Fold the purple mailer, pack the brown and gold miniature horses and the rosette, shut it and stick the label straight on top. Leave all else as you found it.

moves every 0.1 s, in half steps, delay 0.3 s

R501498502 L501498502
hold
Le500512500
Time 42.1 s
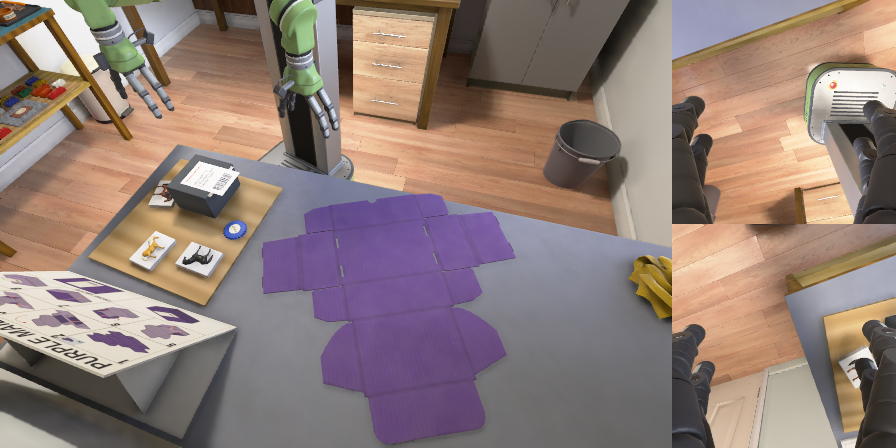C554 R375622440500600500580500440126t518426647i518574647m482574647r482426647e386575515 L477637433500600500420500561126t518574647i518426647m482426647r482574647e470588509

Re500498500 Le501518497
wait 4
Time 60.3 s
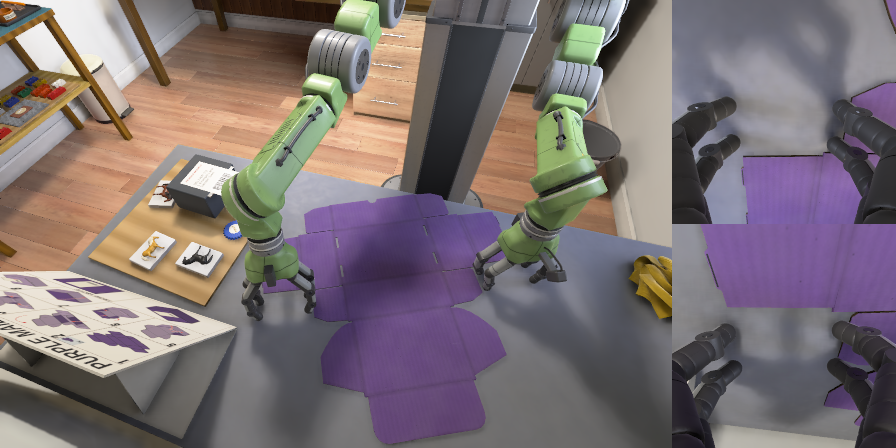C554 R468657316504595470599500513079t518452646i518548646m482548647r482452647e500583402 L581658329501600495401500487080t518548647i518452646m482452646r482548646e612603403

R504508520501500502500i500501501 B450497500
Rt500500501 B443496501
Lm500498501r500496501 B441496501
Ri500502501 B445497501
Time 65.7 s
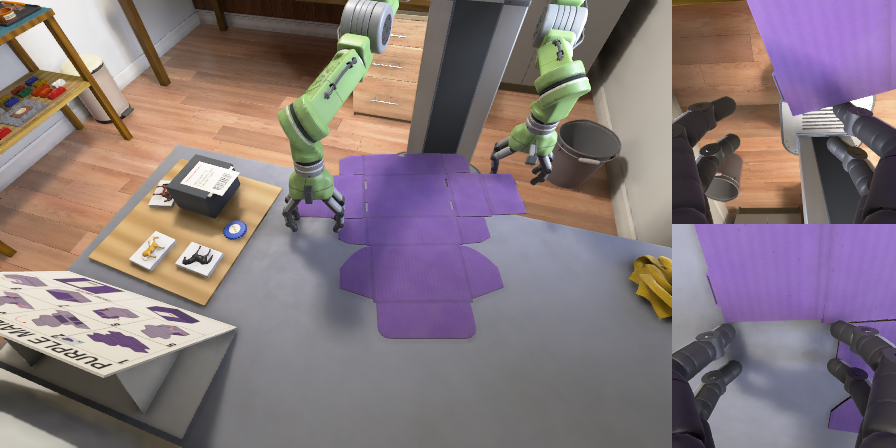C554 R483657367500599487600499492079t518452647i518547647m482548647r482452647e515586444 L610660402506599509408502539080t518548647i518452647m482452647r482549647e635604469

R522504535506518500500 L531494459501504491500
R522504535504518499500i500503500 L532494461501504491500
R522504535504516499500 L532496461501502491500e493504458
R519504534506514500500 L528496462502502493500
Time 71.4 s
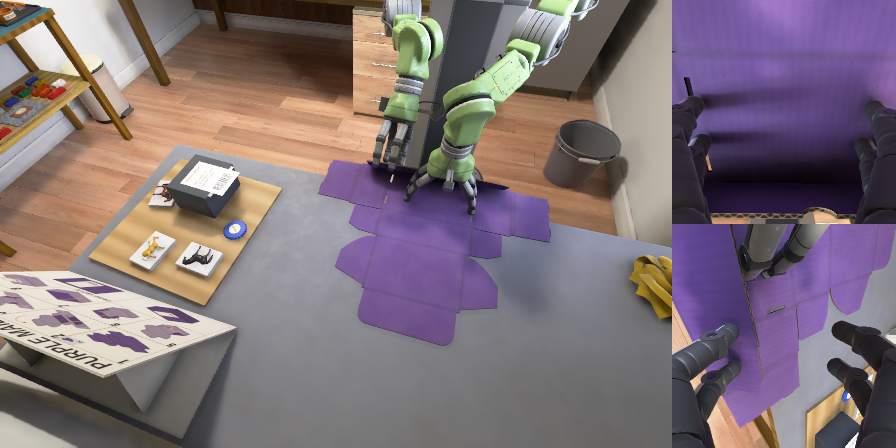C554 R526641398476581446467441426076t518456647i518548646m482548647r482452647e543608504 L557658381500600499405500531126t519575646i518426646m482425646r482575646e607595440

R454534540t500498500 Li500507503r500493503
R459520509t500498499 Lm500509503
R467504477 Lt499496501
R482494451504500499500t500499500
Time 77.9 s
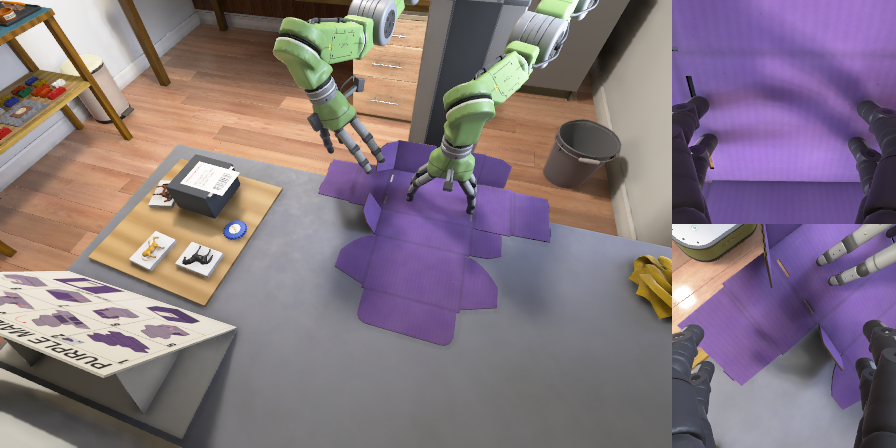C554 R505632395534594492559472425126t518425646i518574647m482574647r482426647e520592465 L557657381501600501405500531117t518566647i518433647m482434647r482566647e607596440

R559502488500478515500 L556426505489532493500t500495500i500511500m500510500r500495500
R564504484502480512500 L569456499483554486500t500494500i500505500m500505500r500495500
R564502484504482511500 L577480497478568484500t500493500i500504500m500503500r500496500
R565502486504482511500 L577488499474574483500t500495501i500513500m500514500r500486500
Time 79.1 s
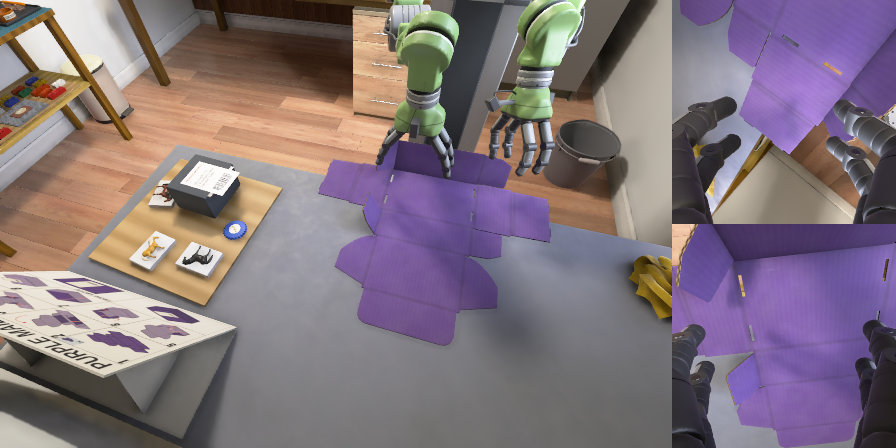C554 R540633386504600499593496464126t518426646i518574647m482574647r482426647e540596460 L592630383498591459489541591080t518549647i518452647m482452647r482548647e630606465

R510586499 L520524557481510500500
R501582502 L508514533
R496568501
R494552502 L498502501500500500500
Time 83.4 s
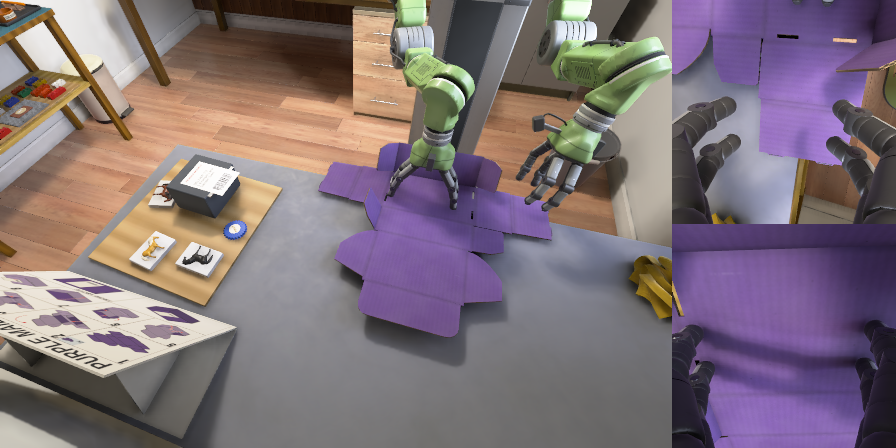C554 R547658385494598483595500469126t518425646i518575646m482574647r482426647e546613470 L599638368463591484523526594080t518548647i518452647m482452647r482548647e633604449

R497526503466500511500e499520549 L503530489538506547500e529484432
R496526501468498510500i500492503 L501536489535502544500
R496526501467498508500 L494544481525500534500
R496526499467500508500t499508503 L484552469515500520500
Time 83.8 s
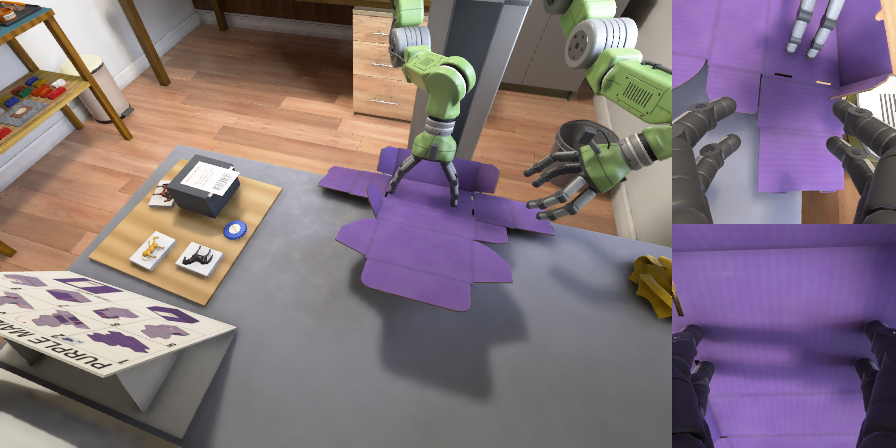C554 R547657386487592462595501469126t518425646i518575646m482574646r482426646e546619483 L599637364432572516530506595080t518548647i518452647m482452647r482548647e638596430

R494526495478500505500t499509503i500492503 L471548469507500508500
R493524492490498501500 L458538480
L452522494
L453504511
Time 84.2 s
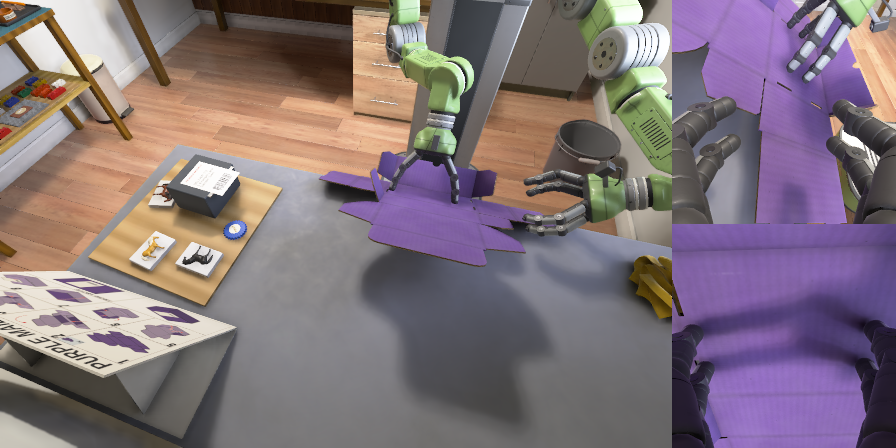C554 R548657387480579442595501469126t518425646i518575646m482574646r482426646e545622497 L598644361417548529531496595080t518548647i518452647m482452647r482548647e643593415

Ri500491503 L470484524
Rt500510504 L489466531
Rm500497502 L494460535
Rr500503502 L484460536
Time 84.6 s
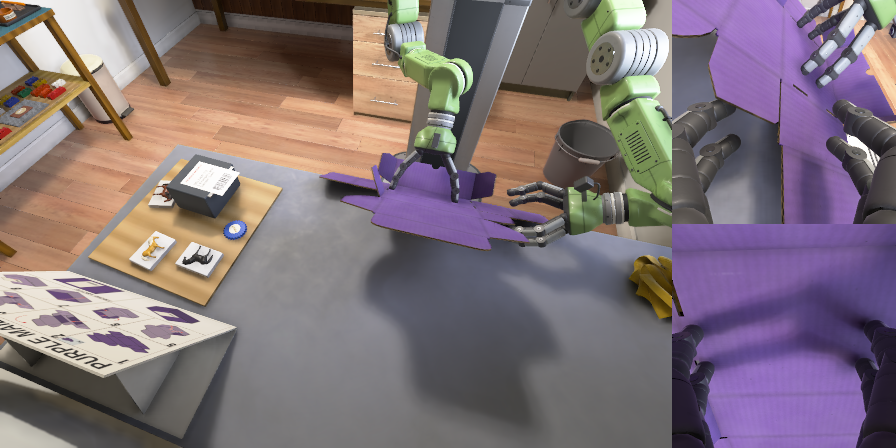C554 R548657387479576439595501469126t518425646i518575646m482574646r482426646e545623499 L589648360417547530531495595080t518548647i518452647m482452647r482548647e639594414

Ri500491504 L469468535
L460476532i500502500
Rt500510503 L457488522i500503500
Rm500497501 L460498513
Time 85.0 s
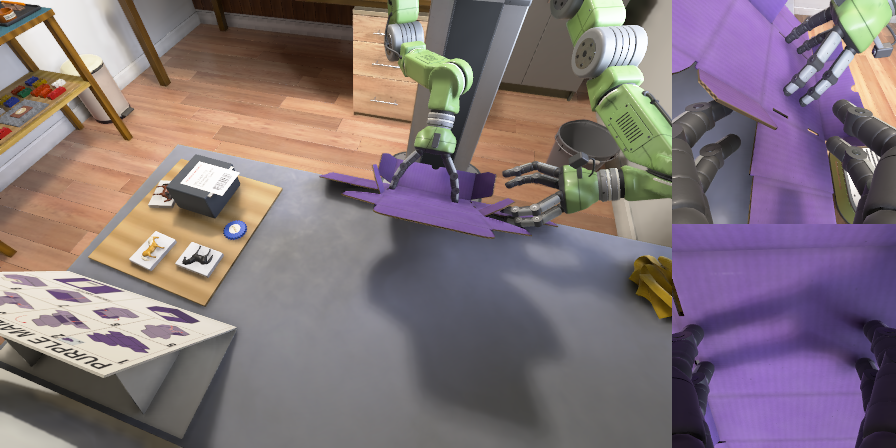C554 R548657387479576439595501469126t518425647i518574646m482574647r482426646e545623499 L587640368417548529530495595082t518548647i518450647m482452647r482548647e638597425

Rt500511503r500502501 L462504506i500503500
L465506503
Rt499511503 L477506501i500502500
Ri500490503 L489506497
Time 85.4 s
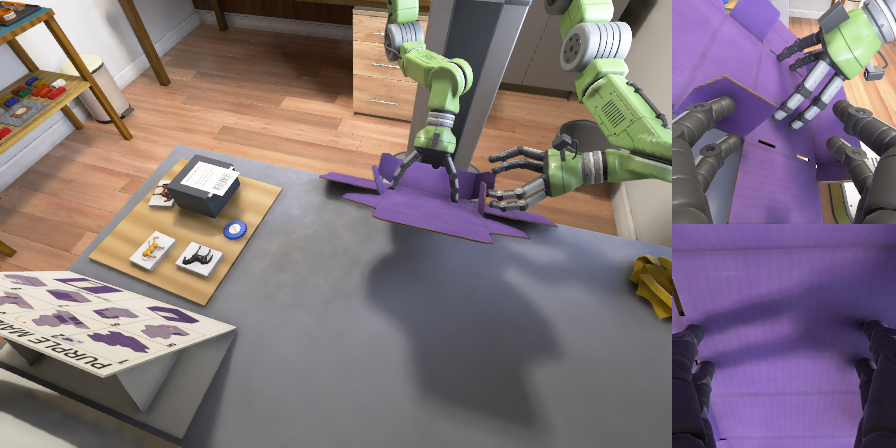C554 R548657387479576439595501469126t519425647i518575647m482574647r482426647e545623499 L580636374417547529530495595080t518548647i518451646m482452647r482548647e635598431

Rr500502500
hold
Li500500501
Rm500497500
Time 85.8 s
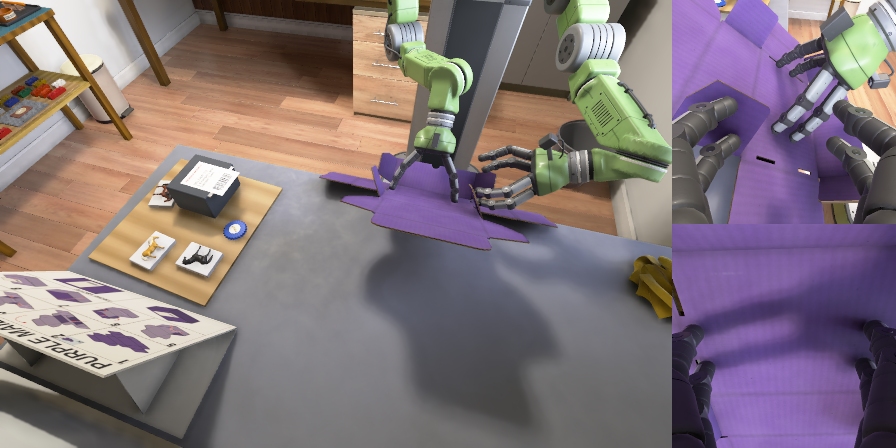C554 R548657387479576439595501469126t518425646i518575647m482574647r482426647e545623499 L575637375417547529531495595079t518548647i518453646m482452647r482548647e633599432

Rt500512504r500501500 Li500499500
L496506493i500498500
Ri500489503
Rm500498501r500501501
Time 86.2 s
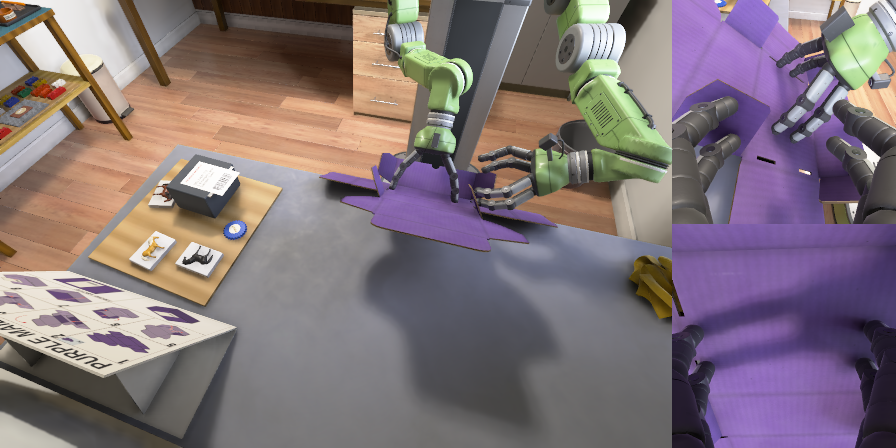C554 R548657387479576439595501469126t518425646i518575646m482574646r482426647e545623499 L575637375417547529531495595078t518548647i518454647m482452647r482548647e633599432

hold
Rt499512505i500489504m500498502 Li500498500
L501506491
Rt499513505 L525520471i500498499
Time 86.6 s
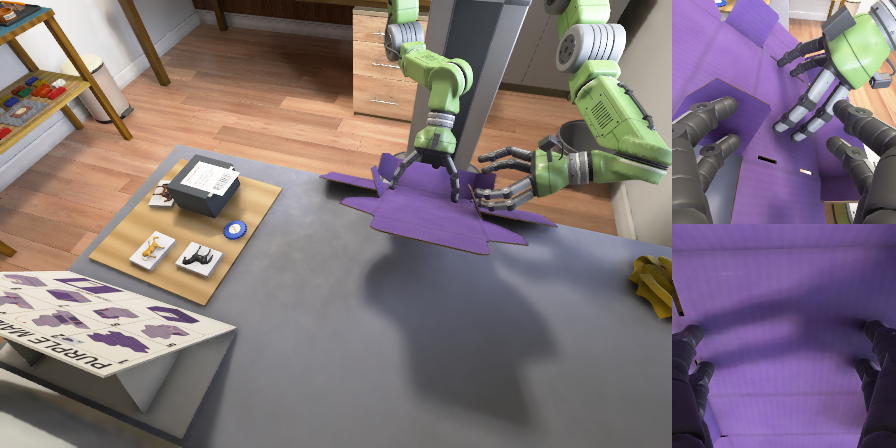C554 R548657387479577439595501469126t518425646i518575646m482574646r482426646e545623499 L575637374417547529531495595079t518548647i518453647m482452647r482548647e633599431

Rt500513504i500488505e499500503 L546534452e517496453
L535544445
L509548449
L476544464i500501501
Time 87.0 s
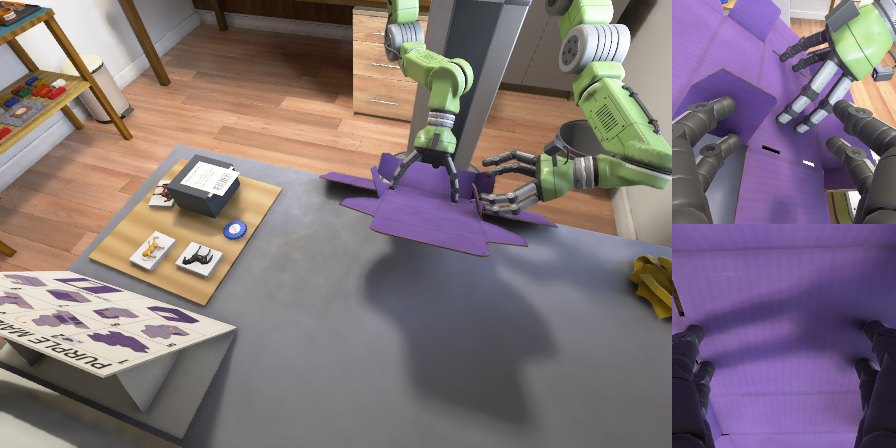C554 R548657387479576439595501469126t518426647i518575646m482574647r482426647e545623498 L579639371417547529531495595080t518548647i518452646m482452647r482548647e634598429

Ri500488504 L454534481
R493524490501500497500e501510496 L445518498e486502496
Rm500499500 L451504511e481512519
R493524490503498497500 L471490515e491516530
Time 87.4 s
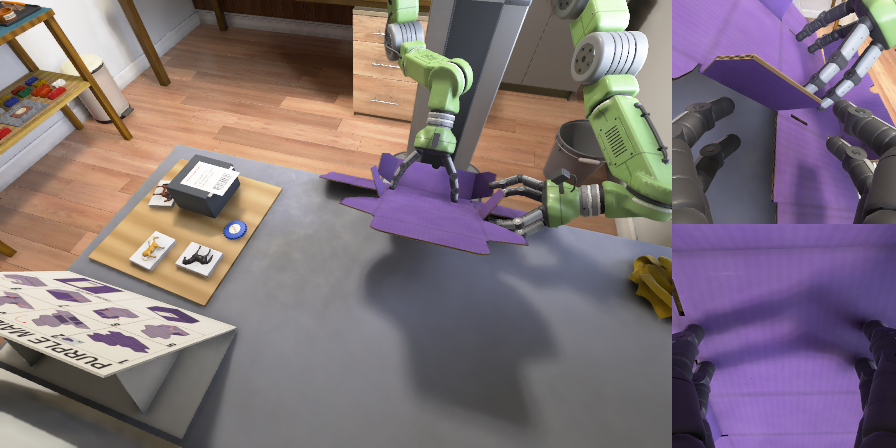C554 R548657387479577439595501469126t519426647i518574647m482574647r482426647e545622499 L580648363417546530531495595081t518548647i518451647m482452647r482548647e635596418

R493524490503498497500t500512503 L492482515t500503500i500497500m500496500r500503500
R494524489505498496500 L503484516501502502500t500509500i500491500m500491500r500509500
R494524489505498496500 L507492517499504504500t500514500i500484499m500486500r500514500
R493524490505500496500 L507494515498506507500t500516500i500479498m500484500r500517500
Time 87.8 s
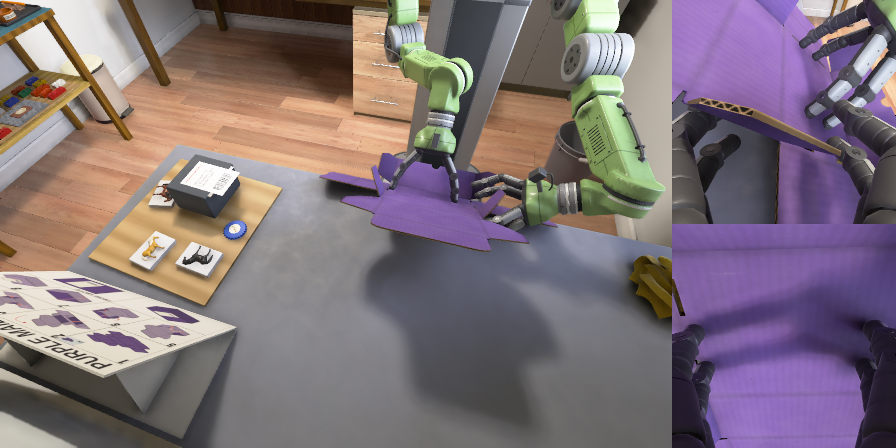C554 R548657387480578440595501469126t519426647i518574647m482574647r482426647e545623498 L572647366417547529531495595080t518548647i518452647m482452647r482548647e631598420

R493524490507500496500 L509496514498508507500t500517500i500477497m500483500r500517500
R493524490507498496500t500511503i500488503 L509498514498508507500t500516497i500477493m500483497r500517497
R494524489507500496500i500489503 L508500512497506505500t500516493i500480489m500483493r500516493
R494526489507500496500t499510504 L506500513497506505500t500515491i500482486m500483490r500517490
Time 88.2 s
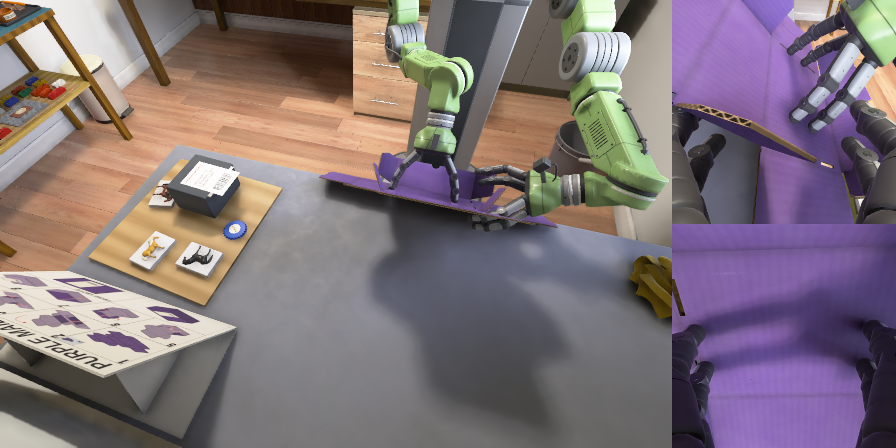C554 R548657387481579442595501469126t518427647i518573647m482574646r482426646e545623497 L574645370416545531534497594121t518566647i518428645m482435647r482565647e632599424

R493526490509500495500i500491503 L505500515499508503500t500516488i500482484m500481488r500519488
R493526490509500495500m500498501 L506500513498508501500t500516486i500483482m500481487r500519487
R493526490507498496500t500509503 L506502511498506501500t500512490m500487491r500513491
R494526489507498496500i500492503 L505502509497506499500i500495493
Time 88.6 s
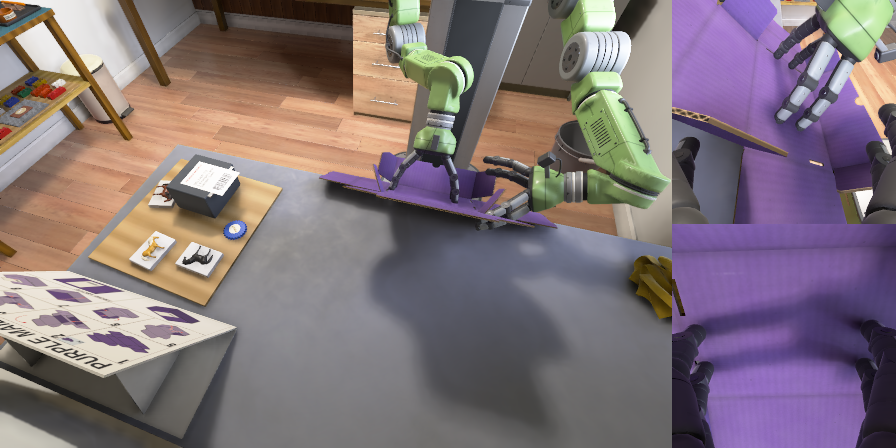C554 R548657387482582445595501469126t518427647i518572647m482574646r482426646e545622495 L576644373416542534538499593126t518587639i518399630m482414639r482586639e633600425

R493526490509500495500t500508502i500493502 L505502509497506499500
R493526490509500495500i500494502r500502501 L503502510497506497500i500499497
R493526490510500497500t500507502 L504502511497506497500i500501500
R493526492510500497500i500495502 L504502511497506497500i500503503
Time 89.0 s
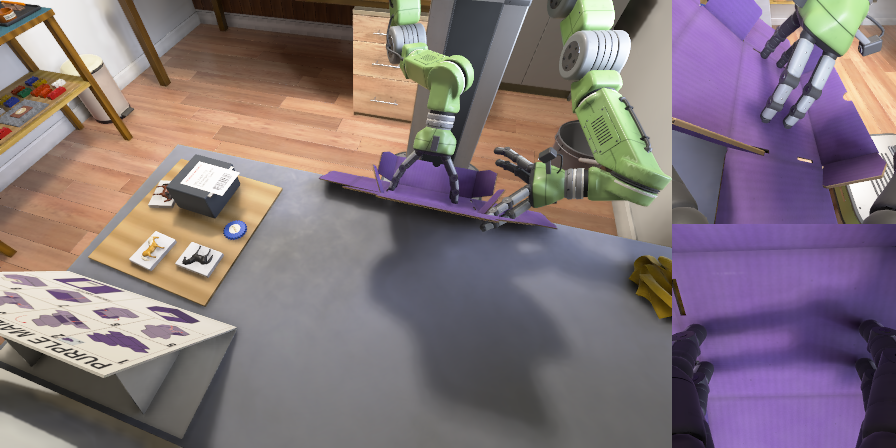C554 R548657387483584448595500469126t518427647i518571648m482574646r482425646e546622493 L578644376418543538541499591126t518601627i518388619m482398629r482602629e634600427

R495528491509500495500 L502504514497508497500i500505505
R495528491511500494500t500506502i500496501 L502506514497508497500i500508506
R493528492513500496500r500503501 L502506514497508497500i500509507
R493528492515500495500t500506502i500498501 L499510511497508497500i500509507
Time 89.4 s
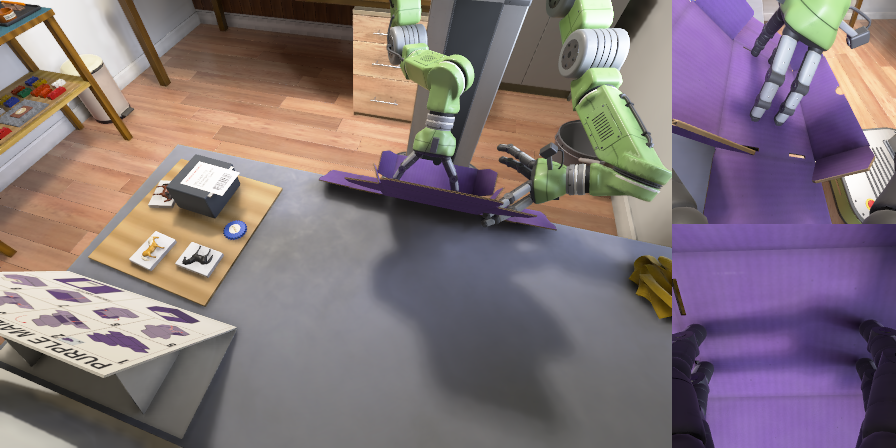C554 R547657386484586452595500469126t519427647i518571647m482574646r482425646e546621490 L580644379420545539544499590126t518601627i518387617m482398629r482602629e634600428

R493528492517500495500 L499514509496510495500i500508506
R495528491519500494500i500498501 L497520503493512492500i500508506
R496528493519500494500i500499501r500503502 L495526497493512490500i500508505
R496528493521500493500t499505502 L492532496491510490500i500507505
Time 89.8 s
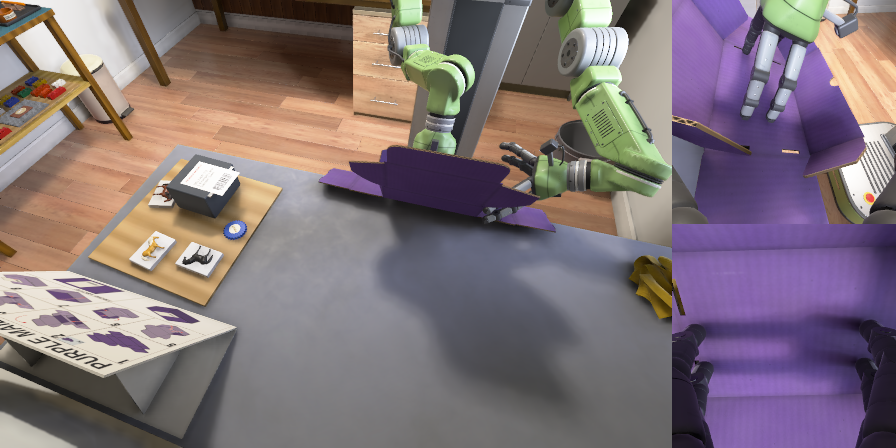C554 R547657386486590459595500469126t519427647i518571647m482574646r482425646e546619486 L581644381421547540546501589126t518601627i518388619m482398629r482602629e635600430

R494528494523500493500r500504502 L492532496491510490500i500507505
R494528495525500492500t499505502i500500501m500498501 L492532496491508492500i500507505
R494530495527500492500i500501500 L490532495489508493500i500506504
R497530497527500492500t499504501 L488534495489506493500i500506504
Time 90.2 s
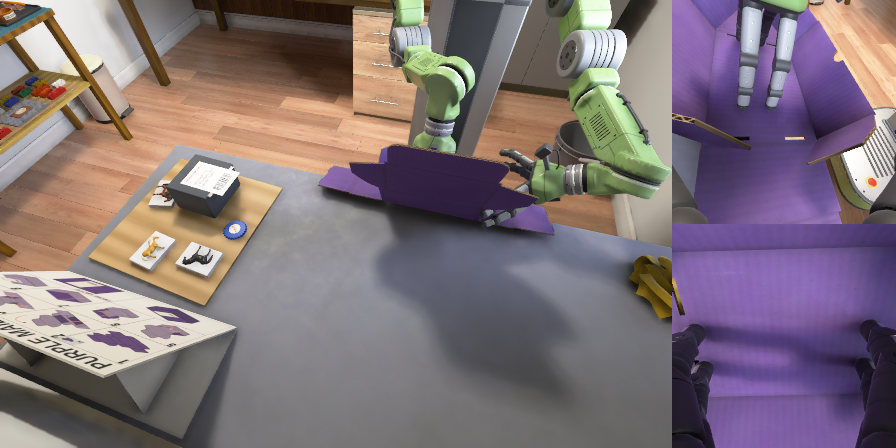C554 R547657385490595470595500469126t519427647i518572648m482574647r482425647e546617479 L582649380425553540549503587126t518601627i518388619m482398629r482602629e634601430

R497530497527500492500i500500499e496486453 L488532495489504493500i500506504e494504500
R497530499525500492500t499503501i500500499 L485528500490500495500i500506503
R496528501523500493500i500501499 L485524505492496496500i500505503
R497528503517500495500r500505501 L480516509495490497500i500505503
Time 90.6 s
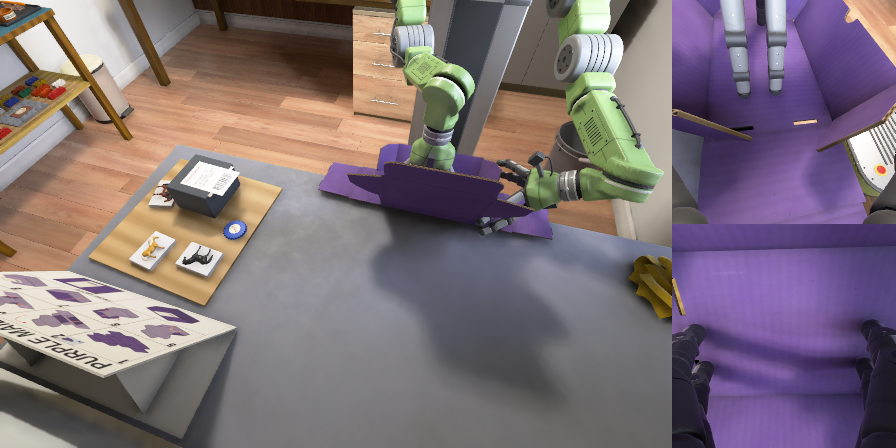C554 R547658385496599486595500469126t518427647i518573648m482574647r482425647e545612469 L582654377427558536549507587126t518601627i518388619m482398629r482602629e633603429

L477510514497484497500i500505502
L476504516497482499500i500505502
Rt499504502 L477502514501484502500t500497502i500512509m500503502r500497502
Ri500500501r500504502 L482498510505490509500t500491507i500519515m500510506r500490506
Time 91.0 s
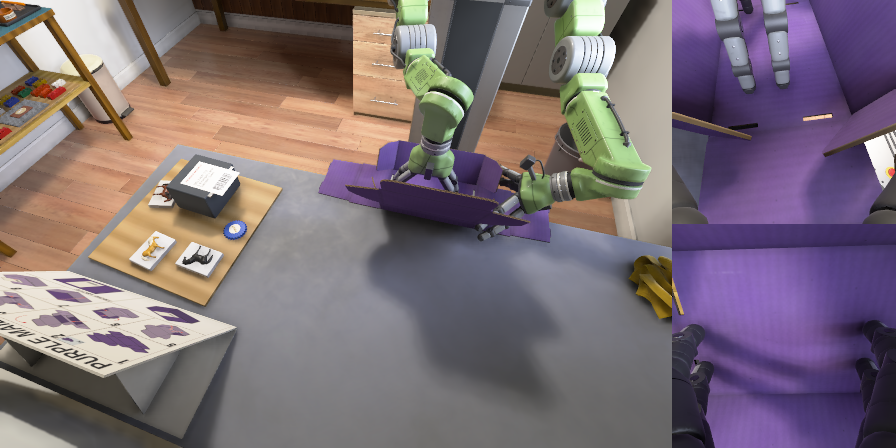C554 R547658384499600499595500469126t519426646i518574646m482574647r482426646e545607461 L579658377425560528541510591126t518601627i518388619m482398629r482602629e633605434

Rt499504502 L489492506511498515500t500488509i500522517m500513508r500487508
Rr500503502 L492490502515504520500t500488509i500516512m500513508r500487508
L492490502516508524500t500502498i500501501m500511508r500489508
L490490501514508525500m500512508r500488508
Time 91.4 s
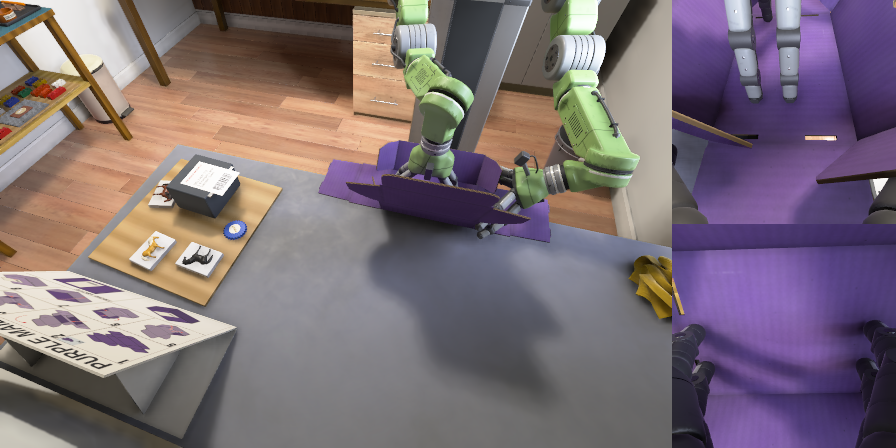C554 R547658384499600499595500469126t518426647i518575646m482574646r482427647e545607460 L576657378419556519528508596126t518596632i518393625m482404633r482595633e634609442

Ri500499500 L485490500514506523500m500512507r500488507
Rr500503501 L484494501511504522500m500501500r500487505
Rt499503501 L484496503508502518500t500496502i500506505m500510504r500492503
L482498504507502515500t500487508i500519513m500528510r500476508
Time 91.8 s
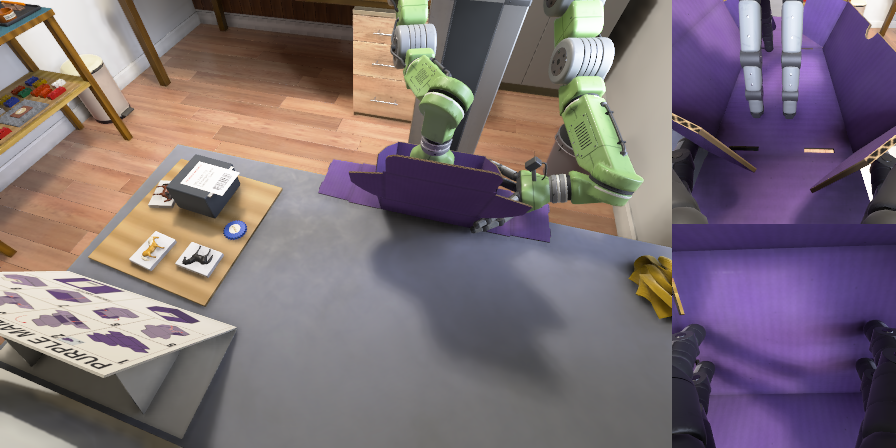C554 R547658384499600499595500469126t519426647i518575647m482574646r482426647e545607460 L575654378411538526530503596126t518595632i518397628m482416641r482581642e635607436

L484498501503502510500t500479511i500532519m500544512r500460509
Ri500499501 L486500502502504506500t500479509i500535518m500548511r500455508
Lt500486505i500529512m500545508
L489502504501502502500t500492503i500520507m500542507r500458507
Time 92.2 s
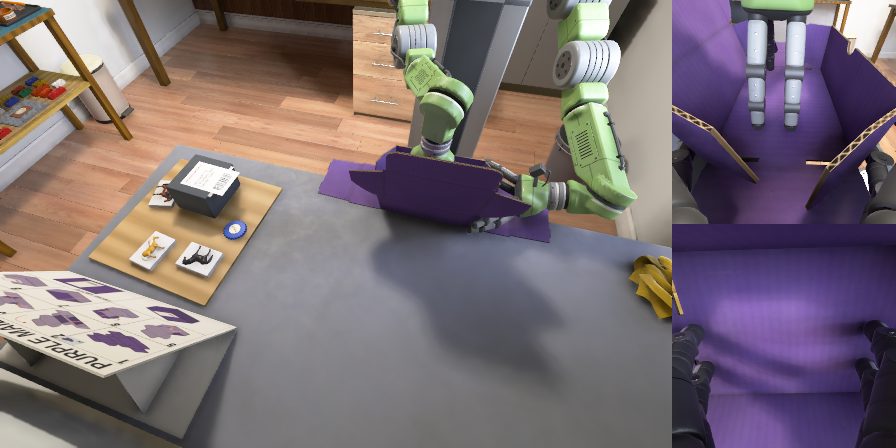C554 R547658384499600499595500469126t519426647i518574646m482574647r482426647e545607460 L574653378408525529529500596126t518587637i518404633m482418642r482577644e635606431

Li500517506
hold
Ri500499500 L489502504501502502500i500516505
Rm500499501
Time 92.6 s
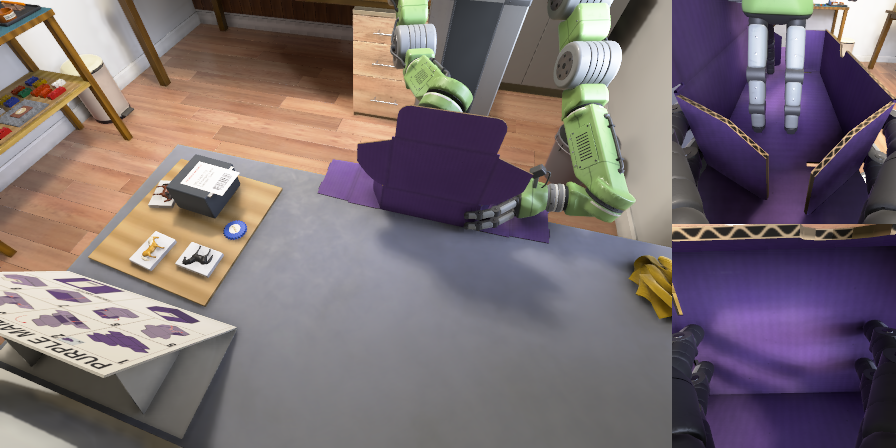C554 R547658384500600499595500469126t518425647i518574647m482573647r482426647e544607460 L573653378407523529530500595126t518574642i518424644m482425644r482575644e635606429

Li500515505
hold
hold
R500518508 L492504500
R500512506 L494506495r500457507
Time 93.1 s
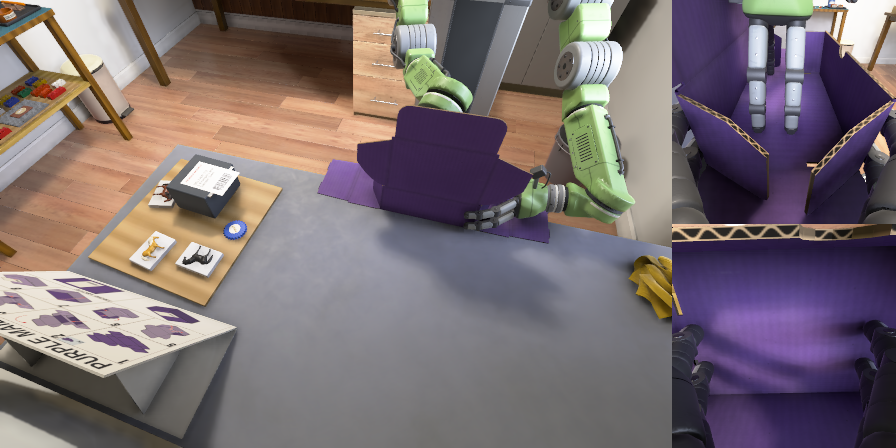C554 R546658384500600499595500469126t518425647i518574646m482573647r482426647e544607460 L573653378407522529530500595126t518575643i518425644m482425644r482576644e635606429

R498510501m500499500r500504501 L494508489i500514505
R496510495i500498501m500499500 L494508487i500513505
R497510490t500503501 L493508485t500491502i500512504m500539506
R496510489502500499500 L493508483
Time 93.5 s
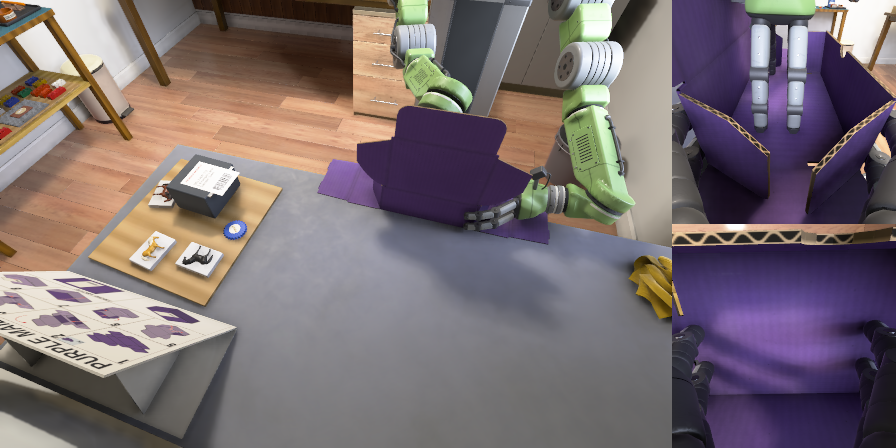C554 R546658384500600499595500469126t518426647i518574646m482574647r482426647e544607460 L573653377407522530530500595126t518575642i518426645m482426645r482577644e635606428

R494510487 L492508482i500511504r500455507
R494506487 L491508484
R496486495r500502501 L493508490
R497462503499500498500t500503500i500496500m500496500r500504500
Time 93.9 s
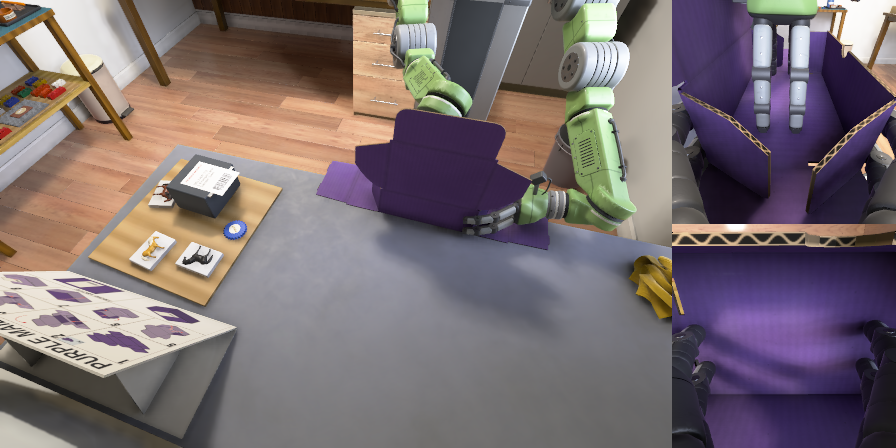C554 R545658381500600500595500468126t518426647i518574646m482574647r482427647e544606458 L572653373407522530531500595126t518576642i518426645m482426645r482577644e634604423

R496430514496500499500t500507500i500492500m500492500r500508500
R491412526494502502500t500510499i500489499m500489499r500510499 Lr500454508
R477406534490508501500t500509499i500489499m500489499r500510499 Li500511504
R461414537488518495500t500507499i500489499m500489499r500510499
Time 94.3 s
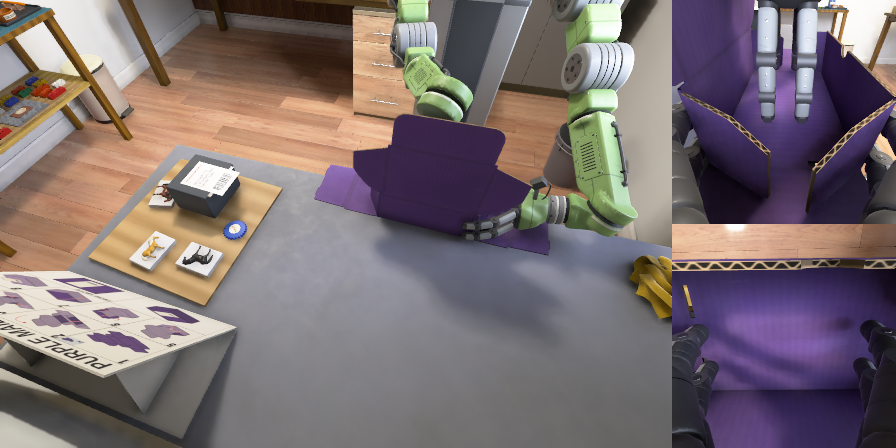C554 R545653380500600500595500468125t518430647i518571647m482571647r482431647e544604456 L571653371407522530531500595126t518576642i518426645m482426645r482577644e633602420

R441442531494538481500t500505500i500488500m500488500r500512500
R423472522502558466500t500506500i500487500m500487500r500512500 Lr500454507
R414492519506568458500t500507500i500487500m500487500r500513500 L500508506
R416498518508570458500t500508500i500487500m500487500r500512500 Li500511504
